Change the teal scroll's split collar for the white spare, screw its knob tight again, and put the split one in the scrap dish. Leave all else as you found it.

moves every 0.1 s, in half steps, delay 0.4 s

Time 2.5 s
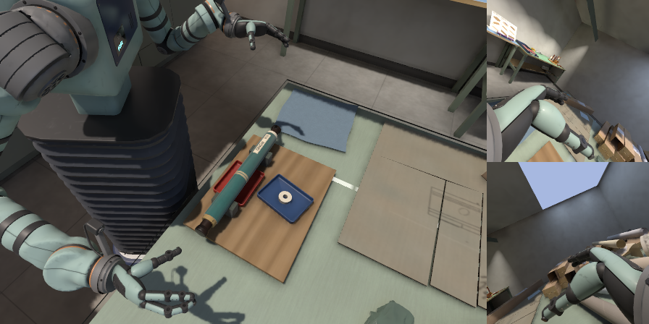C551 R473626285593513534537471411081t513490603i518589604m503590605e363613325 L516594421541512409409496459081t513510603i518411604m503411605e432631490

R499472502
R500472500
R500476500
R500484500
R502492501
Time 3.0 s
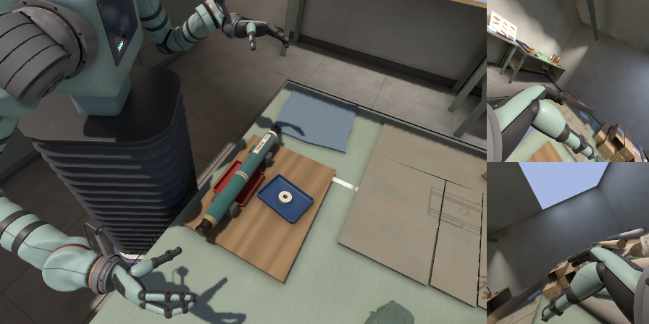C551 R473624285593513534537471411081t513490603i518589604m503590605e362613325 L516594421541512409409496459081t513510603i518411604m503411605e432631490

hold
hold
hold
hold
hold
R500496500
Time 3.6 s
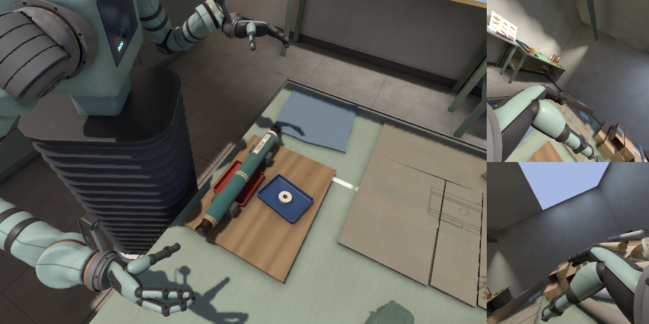C551 R473620285593513534537471411081t513490603i518589604m503590605e361611323 L516594420541512409409496459081t513510603i518411604m503411605e432631490

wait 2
R502496501
hold
R498506493498506506500
R495522481494514518500
R492534471489520527500
R490538464489522530500
R486538463489524530500
R483536464489524530500
R479534465489522530500
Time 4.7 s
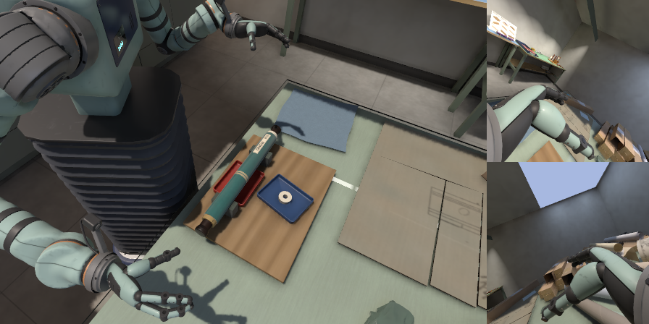C551 R473623282594520529534472410081t513490603i518589604m503590605e361610324 L516594420541512409409496459081t513510603i518411604m503411605e432631490

R476532466489522530500
R472530465490524528500
R469528465492522527500
R471524469490520525500e500498497
R473518476491518524500e501500498
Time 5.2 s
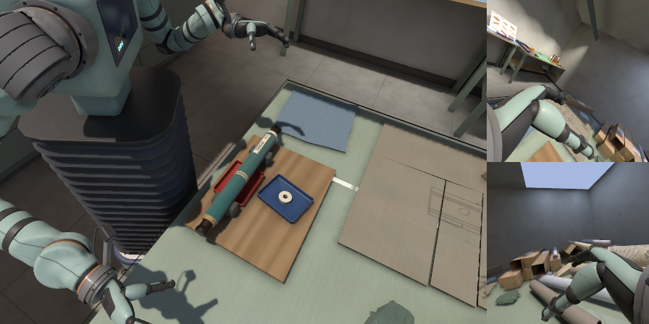C551 R468634271588547506522470407081t513490603i518589604m503590605e360610323 L516594420541512409409496459081t513510603i518411604m503411605e432631490

R481510485494514518500e502502501
R492502494
hold
R502498501499500502500
hold
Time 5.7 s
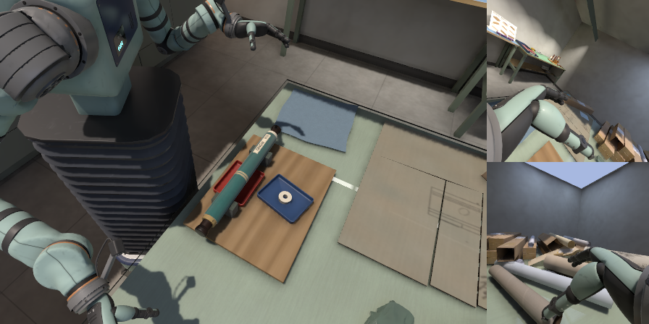C551 R459643262573567485512466407081t513490603i518589604m503590605e360610324 L516594420541512409409496459081t513510603i518411604m503411605e432631490

hold
R505504519514506508500t500505501i500495501m500494500 L498512493511504496500t500495501i500505501m500506500
R513510538526510516500t500511501i500489501m500489500 L494526485522508492500t500489501i500511501m500511500
R515514548529510518500i500488501m500488500 L492534481526508493500t500495501i500503501m500502500
R516518551531508519500t500512500i500489500m500488500 L492538478526508493500t500481502i500512502m500507500
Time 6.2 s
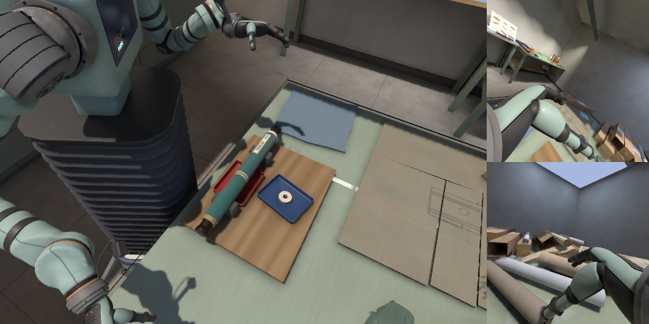C551 R458644261569570481511465407081t513490603i518589604m503590605e361611324 L516594420541512409409496459081t513510603i518411604m503411605e432631490

R515520552531508519500t500510501i500495501m500497500 L491540475527510491500t500498500i500503500m500503500
R514518550531506519500t500501500i500499500m500499500e526518483 L491540475527510491500t500498499i500502499
R514516547533502516500t500503500i500499500m500499500e524512476 L490538477526510493500i500498499m500502500
R513518541534498512500t501517498i500490499m500493499e521506473 L490538477526510493500t500496500i500501500m500503500
R513518538534498512500t500500499i500501500m500498500 L491540475526510493500t501480499i500512500m500509499
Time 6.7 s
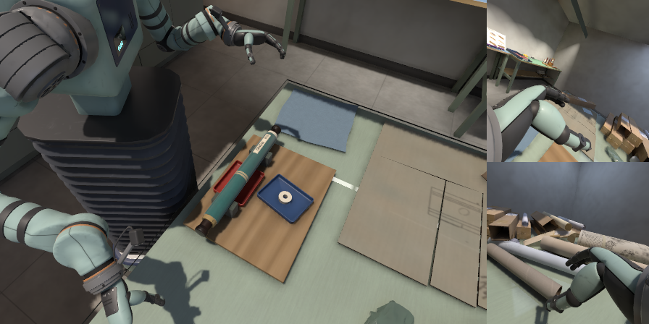C551 R461648271559581493506486401064t513501605i518576606m503577605e363611320 L514602416537527411407509464071t513501605i518418606m503417605e432630493

R511518537534496512500t500504500i500498500m500497500 L491540475525510491500t500501500i500501499m500501500
R511520537535494507500t499492500i500503499m500501500 L490540477525510491500
R510520536535492505500i500501499 L490540477526508493500e516496500
R508518532536490500500t500496500 L489538476527508491500i500497500m500498500
R506518531535488497500i500501500 L489538476527510491500
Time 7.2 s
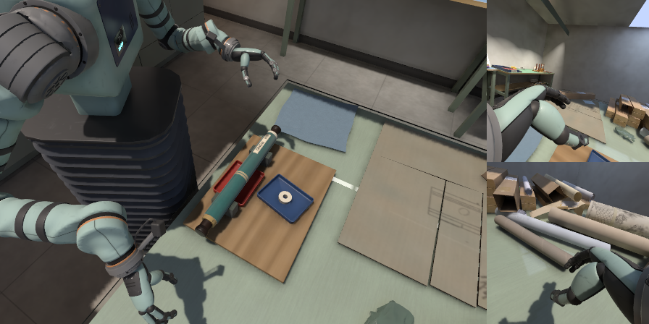C551 R464654284547586518504518402044t513514604i518569606m503572605e369615314 L511615409531546417406524478056t513494605i518425606m504424605e434629494

R506520531535488495500 L490540474526510493500
R508522529533488493500 L490540474526508493500
R507522526532488489500 L490540477525508491500
R504520524529488482500 L490540477525510491500
R503518522526490477500 L489540476526510493500
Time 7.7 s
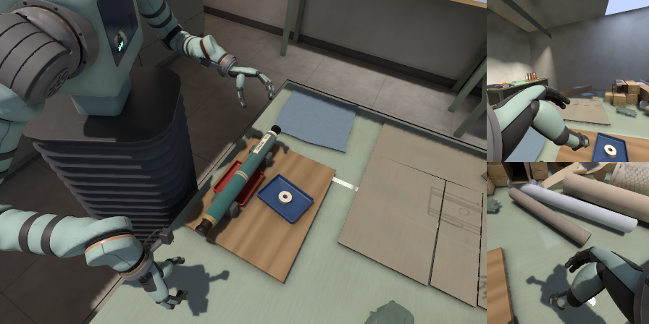C551 R467660294541577549511549414054t513506604i518573605m503573605e373614309 L509627402530563428407536493063t513499604i518422605m504423605e437629493

R504518521524490476500 L490540477527510491500e522500485
R504520521524490476500 L493540477527510491500e524498483
R504520518524492476500 L497542478526508493500e521500481
R503518515521494471500 L502542478526508493500
R502516514516498467500 L505544481526510493500
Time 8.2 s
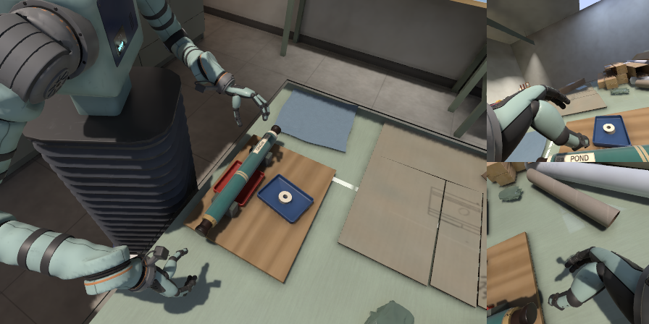C551 R469666302543553573528569434054t513506604i518573605m503573605e373614308 L506640396530577444410543511064t513499604i518422605m504423605e440630489

R502516514513500467500 L508542483525510491500
R502516514513498467500 L512540489525508491500
R502516514513498467500 L510530490526508493500
R502516514512500469500 L508520493523508493500
R501508508508500481500 L505510497514506496500
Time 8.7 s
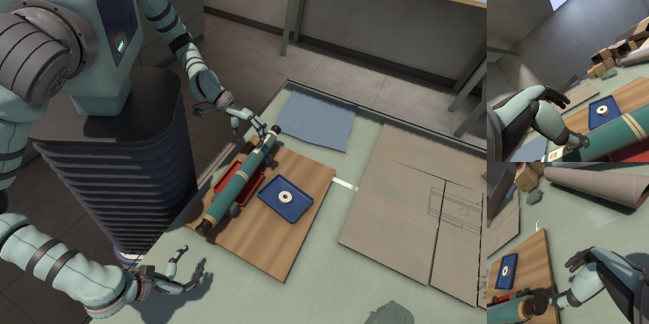C551 R470671307548524584551571451054t513506604i518573605m503573605e375619315 L506653390532587462416545530064t513499604i518422605m504423605e446630483

hold
hold
L498498503500500500500
hold
hold
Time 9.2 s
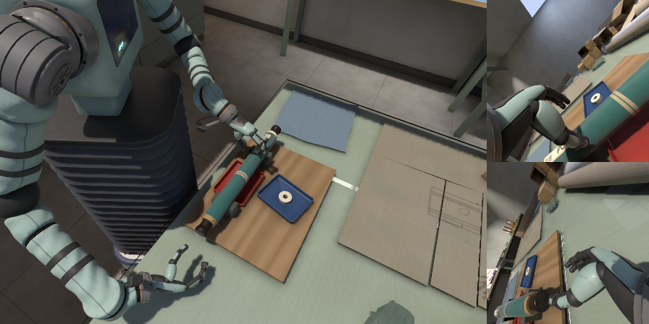C551 R470675310551500586570559459054t513506604i518573605m503573605e382627324 L508661387537590478422543545064t513499604i518422605m504423605e451629479

L499496502
hold
L499496502
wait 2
R499496514507500511500t500503500i500496500m500497500 L498512512e503498510
R499496527514500521500t500504500m500499500 L497528520e498498516
R499494533516500525500t501517499i500489500m500495500e482488494 L499532517
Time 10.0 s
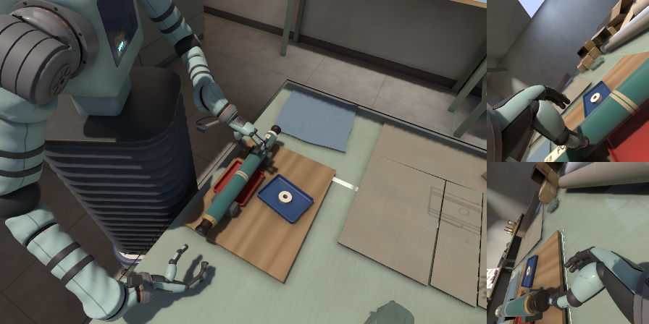C551 R470675310551500586570559459054t513506604i518573605m503573605e382627323 L508661388537591479422542546064t513499604i518422605m504423605e451629479

R499492533514500527500t500503500i500498500e485486490 L504530508
R501494531514500527500t501513498i500491499m500494499 L507526501
R501494531516500525500t499495500i500503500m500499500 L508520499t500497500i500503500m500503500
R505494529516498525500 L506514499t500491500i500509500m500508500
R510496529514498527500 L504506498t500487500i500512500m500512500
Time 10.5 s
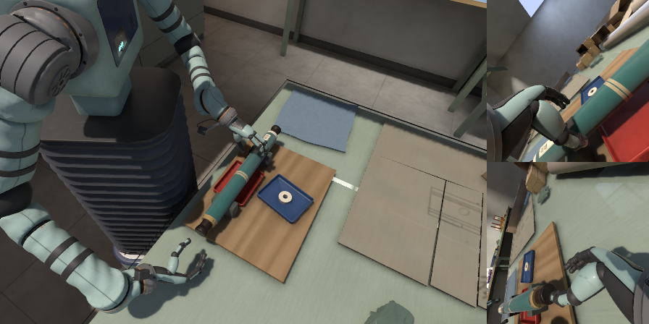C551 R470674315551500586559573465041t513514604i518566605m503570605e379625322 L508667390537591479422543546064t513499604i518422605m504423605e451629481

R512496527514500527500 Lt500488500i500512500m500512500
R510496523518500529500t500499500i500499500m500499500 Lt500489500i500512500m500512500
R507496513530500549500i500499500 Lt500495500i500503500m500501500
R503496505542500572500e552472406 L499498502t501479496i499512498m500505498
R500498500549498583500 Lt503465489i499521494m500510496
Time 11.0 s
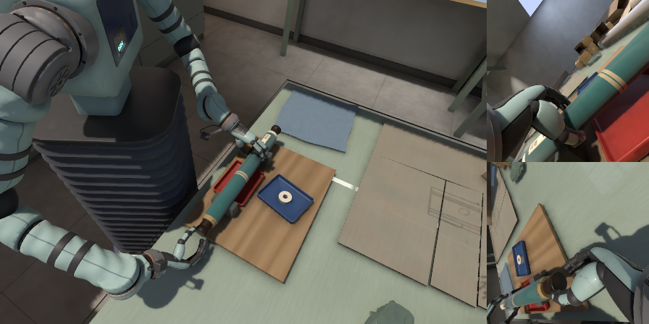C551 R472674323551500586538590477043t512512604i518567605m503568605e377621316 L510671390537591479422542546046t513490605i518432605m504431605e451629479

R498498499548498584500t500503500i500497500m500498500 Lt504462486i499525493m500512496
R500496500548498584500t500508500i500492500m500492500 L500500503t504460484i500528491m500516495
R500494500546500580500t500504500i500498500m500499500 L500502503
R501494498534500560500t501515497i500492498m500496499 Li499528491
R500496500519498533500t503528492i499485496m500494498 L499504502
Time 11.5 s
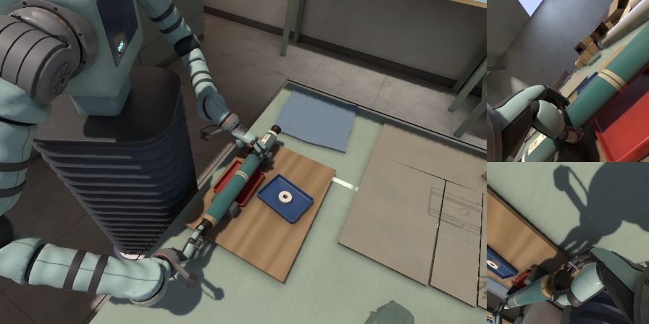C551 R473674326551499586480597512043t512512604i518567605m504567605e388615297 L510671390537591479422542546039t513486605i517435605m503434605e451629479

R499498502509498515500t505536486i499478493m500489497
R499498502500498497500e496506505
R498498503477500461500t506537484i499476492m500488497e454508517
R498498503456500424500i500475491
R498498503447500406500t505537484i500476492
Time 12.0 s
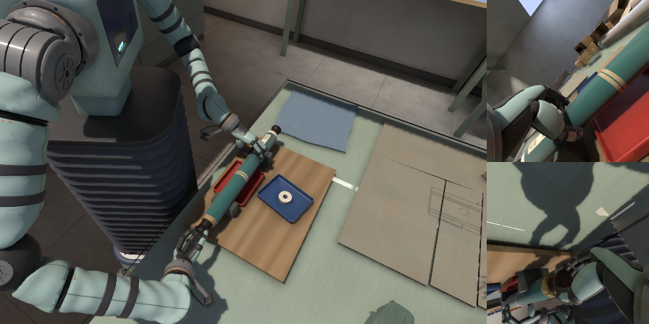C551 R473673326551500586435565539029t512519604i518560604m503561604e407611285 L510672390537590478422543546038t512486604i517435605m503434605e450629479

R500498503443500404500t503534486i500479493m501492497
R500498503443502404500t502529490i497484495m501495498e409540609
R500498503443502404500t501523493i499488497m501497499
R500498503443502404500t501519495i499490498m501498500
R500498503443502404500t500516496i499491498m501498500e480540632
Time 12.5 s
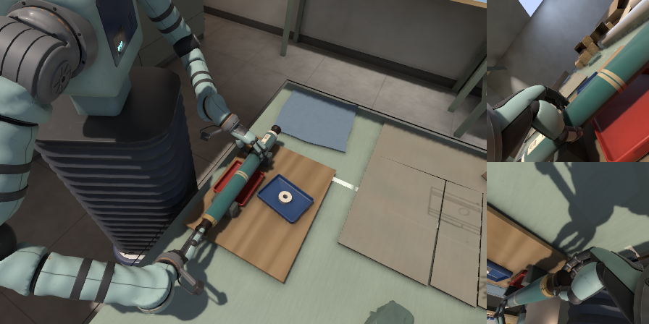C551 R473673326550499587481597512027t513518604i519558605m503558604e393613292 L510672390537590479422543546038t512486604i517435605m503434605e450629479

R500498503443502404500t500514497i499492498m501498500e500532600
R500500503445502408500t500511498i499494499m500498500e518528571
R500500503459504432500t500504500i500497500m500499500
R500500503479504468500t499500500i501500500m499500500
R502498501513500523500t499499500i500501500m500501500e481482462
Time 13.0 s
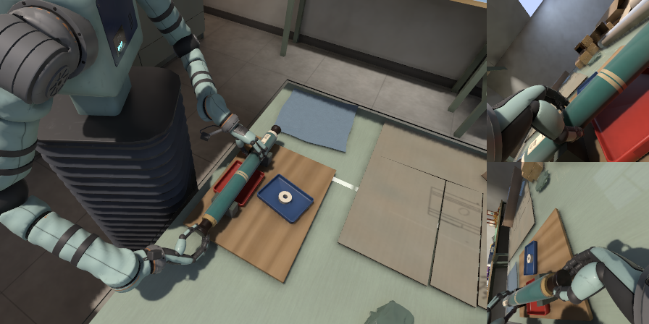C551 R473673326550499587563569465029t513519604i518560605m503560605e377624323 L510672390537590478422543546038t512486604i517435605m503434605e451629479

R502498501541498571500t499499500i500502500m500502500
R500498500552500589500t500498500i500502500m500503500
R500498500553502594500t501494499i500506500m500506500
R500498500555500595500t501494499
R500498500555500595500t500496500i500503500
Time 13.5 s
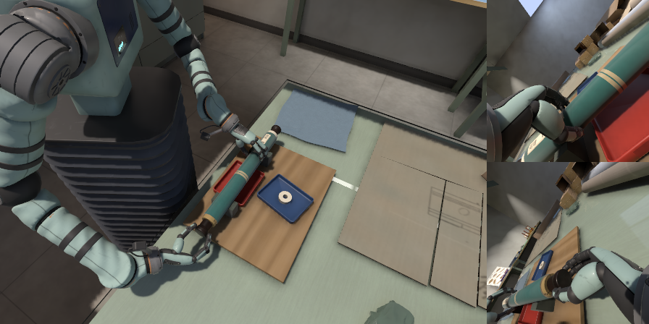C551 R473673326550499587576548457033t513516605i518562605m503560605e379627330 L510672390537590478422543546038t512486604i517435605m503434605e451630479

R501496498554500596500t500499500
R501496498554498596500t500504500i499497500m500497500
R501496498555498595500t500506500i499495500m500495500
R503494500552500589500i500495500e592506484
R506494499537498563500t499500500i500495500m500495500e557520505
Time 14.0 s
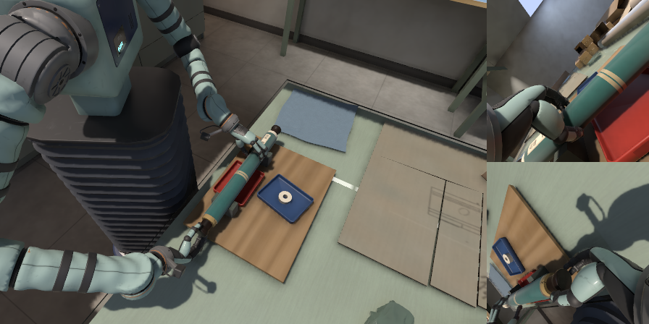C551 R472674326551499586504600499044t513510604i518567605m503566605e386608290 L510672390537590479422543546038t512486604i517435605m503434605e450630479

R506494502519498528500t500503500i500498500m500499500e520524513
R502496504487498474500t501516497i500490498m500495499e464516517
R499496504459500429500t503530491i499481494m501491497
R498496503447500409500t504538484i499476490m501487495
R500496503443500404500t502535486i499479492m501490496e395524562
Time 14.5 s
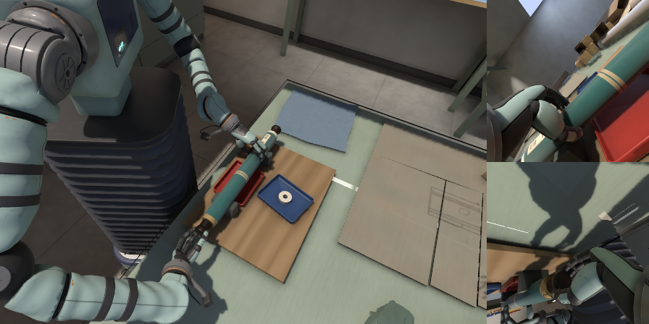C551 R473674325551500586437569537034t513514604i518561606m503561605e410605280 L510672390537590478422543546038t512486604i517435605m503434605e450630479

R500496503443500404500t501533488i500479493m500490497
R499496504445502402500t500529490i500482495m500492498
R499498504446502404500t499524492i499485496m500493498
R500498503443502404500t498518495i499489497m500495498
R499500504443502404500t497513497i499492498m500496499
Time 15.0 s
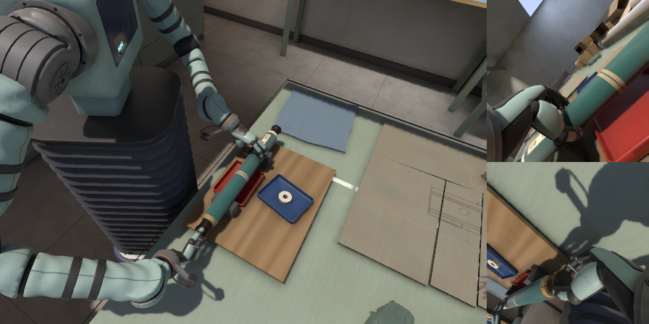C551 R473673325550500587499600501027t515518604i517558605m504558604e391609289 L510672390537590479422543546038t512486604i517435605m503434605e450629479

R498500503447502409500t498508499i500495499m501498500e521546609
R499500504463502435500t499503500i500498500m500499500
R500500503481502469500t500500499i499500500m500500499
R500500503513500523500t500499500i500501500m500501500
R500500503542500569500t500499500i500501500m500502500
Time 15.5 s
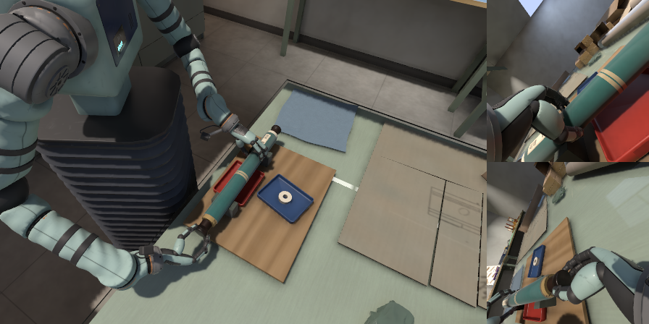C551 R473673325550499587574552458029t515518604i518560605m503559605e377624325 L510672390537590478422543546038t512486604i517435605m503434605e451629479

R502498501553500588500t500498500i500502500m500503500
R502496501553500594500t500495500i500505500m500506500
R500496500555500595500t499494499i500507499
R500498500555500595500t499497500i500504500
R500498500555500595500t499499500i500501500
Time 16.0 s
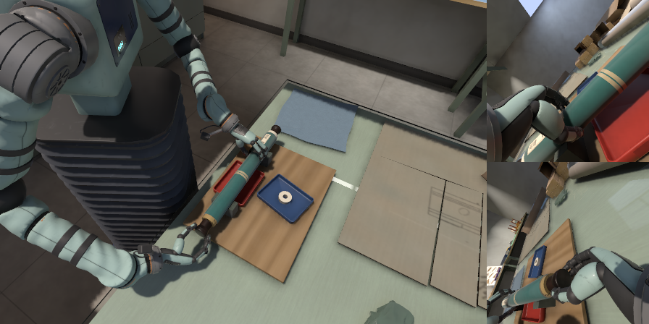C551 R473673326550499587566564462033t515515604i518562606m503561605e377623323 L510672390537590478422543546038t512485604i517435605m503434605e451629479

R501496498554500596500t499505500i500497500m500497500
R503496500555498595500t499506500i500495500m500495500
R504494501553498588500i500495500e594508485
R506492499537498563500t500500501i500495500m500496500e559520503
R503494502523498536500i500498500m500499500e530522511
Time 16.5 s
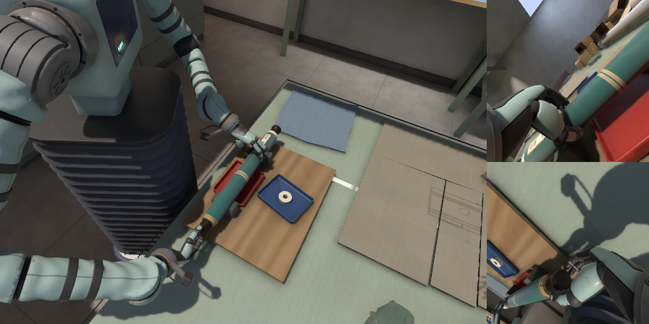C551 R472674326551499586486599509043t514511604i518567605m503566605e392605285 L510672390537590479422543546038t512486604i517435605m503434605e450629479

R502496504510498516500t501510499i500494499m500497500
Rt502525493i499486496m500493498
R502496501500500500500t504537486i499478492m501488496
Rt502529490i499482494m501491497
Rt502527491i499481494m501490497
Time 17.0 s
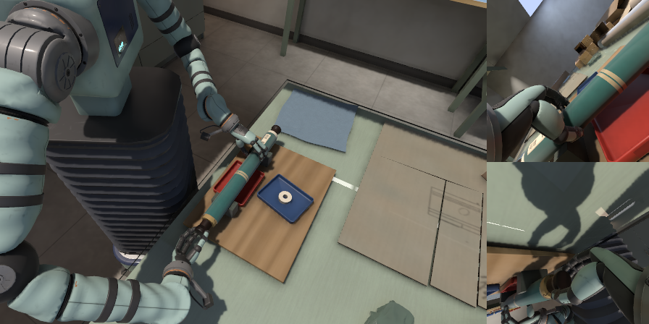C551 R472674325551500586435565539035t513514605i518561605m503560605e411606280 L510672390537590478422543546038t512486604i517435605m503434605e450630479

Rt502524493i499484496
R499498504t501520494i500486497m500492498
R501498506t501516496i500489498m500494499
Rt500511497i500492498m500496499
Rt500508498i499495499m500497499
Rt500506499i499496499m500498499
Rt500508499i499495499m500497499
R499496504488500480500t500514497i500491498m501496499
R499496504470500445500t501520495i500488497m501494498
R501496506455500421500e413502520
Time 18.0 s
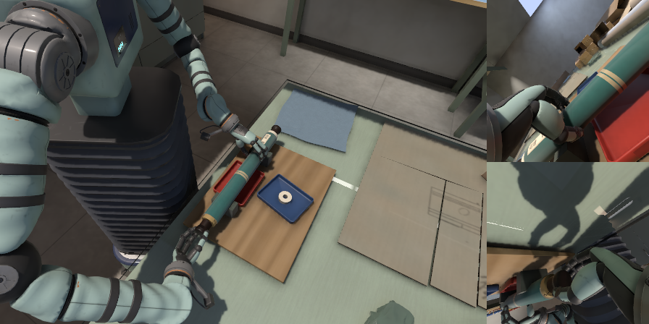C551 R472673325550500586434564538030t513517604i518559605m503559605e412606281 L510672390537590479422543546038t512486604i517435605m503434605e451630479

R501496506450500412500t501520495i499488497m500494498
R501496506448502411500
R499494507448502411500i499489497
R499494507448500411500
R501496506447500412500t499519496
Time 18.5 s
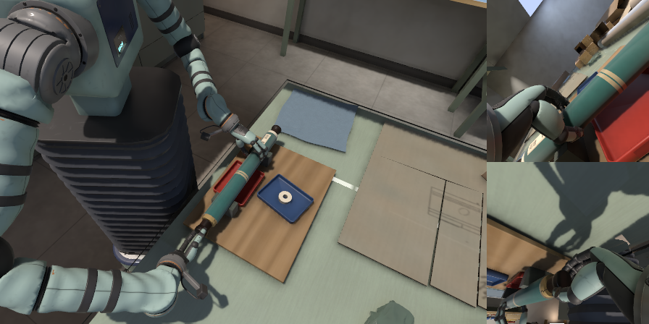C551 R473673325550500587469593518029t513517604i519558605m504558605e401605282 L510672390537590479422543546038t512486604i517435605m503434605e450629479

R501498506447502412500
R499498504448502411500t499517496m501495499
R498498506457502425500t500509498i499494499m500497499e510548613
R499500507472502452500t501500500i500499500m500499500
R501500506497500495500t500499500i500501500m500501500
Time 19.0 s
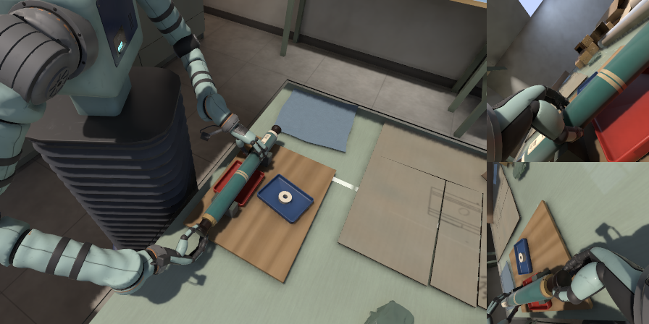C551 R473673325550500587549583472028t514518604i518559605m503558604e378616305 L510672390537590479422543546038t512486604i517435605m503434605e450629479

R502498504526498544500t499498500i500501500m500502500
R502498504544500576500t499498500i500502500m500502500
R500498503550500585500t500497500i500502500m500502500
R499496502551500587500t499496500i500505500m500505500
R500496500551500587500t499497500i499505500m500505500
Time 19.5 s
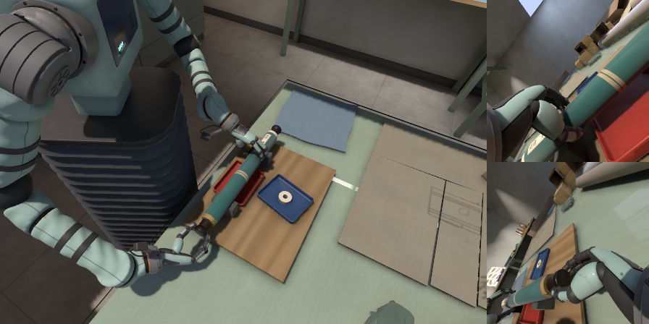C551 R472673326550500586573553457032t515516605i519561605m503559605e377625327 L510672390537590478422543546038t512486604i517435605m503434605e451630479

R500498500550500588500i499503500
R500498500550498588500m500502500
R501496498550498588500t499506500i500495500m500495500
R503494500551498587500m500495500
R503494500542498572500i500495500e572512496
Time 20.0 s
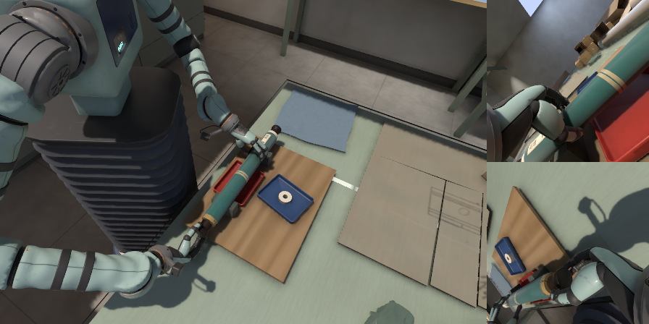C551 R472673326551499586507600497041t514512605i518566605m503565605e385608291 L510672390537590479422543546038t512486604i517435605m503434605e450630479

R503496500528498548500t501501500e538522510
R502496504503500505500t501510498i500495499m500498499e493520515
R502496504473500453500t503523493i500487496m501494498e442508515
R498496503455500421500t503532489i499481494m501491497
R498498503450500412500t503532488i499479493m501491497
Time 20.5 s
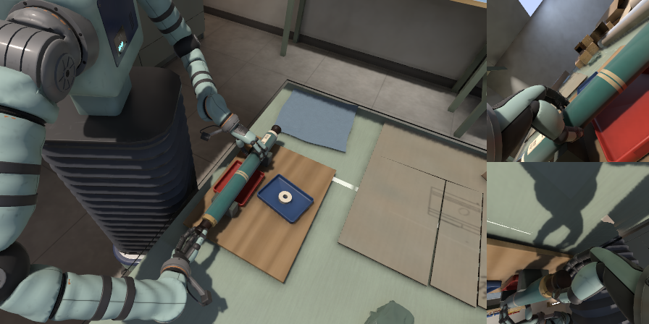C551 R472673325551500586439570536034t512515605i518562605m503561605e409604279 L510672390537591479422543546038t512486604i517435605m503434605e450629479

R499498502447500412500t503532488
R499498502447500412500t502530489i499481494m500493498e404538585
R499496502448502411500t502526491i500483495m500494498
R497496500450502412500t501523493i500486496m500495499
R498498499450502412500t500519495i500488497m500496499
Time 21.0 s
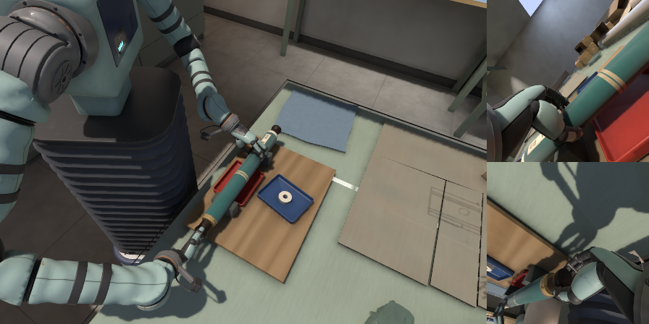C551 R473673326550500586485598509028t513518604i518560605m504559604e395607285 L510672390537590478422543546038t512486604i517435605m503434605e450629479

R500498500448502411500t500516496i499489498m500496499
R499498502456502427500t500508498i499494499m500498499e508540599
R499498502472502452500t501500500i500499500m500499500
R500498500497502495500t501499500i501500500m501500500e498498496
R500498500527500547500t501498500i500501500m500501500 Lt505461485m501515496
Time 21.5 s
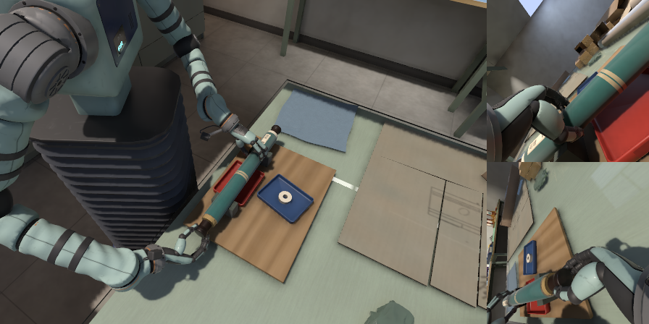C551 R472673326550499587562571465029t513519604i518561605m503560605e376620315 L510672390537590478422543546038t512486604i517435605m503434605e450629479

R500498500544498576500t501499500i500502500m500502500
R499498502550500585500t500498500i500503500m500503500
R499498502551500587500t500495500i500505500m500505500
R500498500551500587500m500503500
R503498500550500588500i499501500m500502500
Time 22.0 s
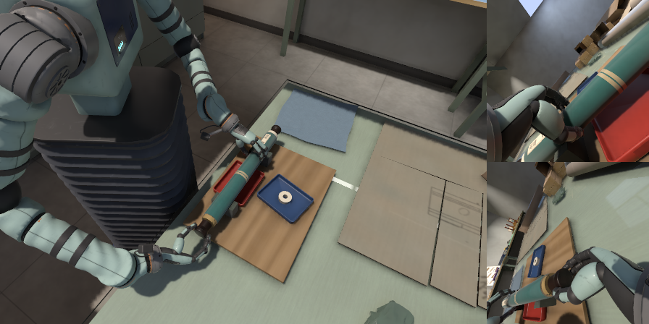C551 R472673326550500587565567463033t513517604i519563605m503562605e376622321 L510672390537590478422543546038t512486604i517435605m503434605e450629479

R502496501550498588500t500499500
R500496500550498588500t500506500i499495500m500496500
R501496498550498588500i500495500e589504481
R503494500542498572500i500495500m500496500e563524504
R503494502528498545500t500499500i500495500m500496500e536526513
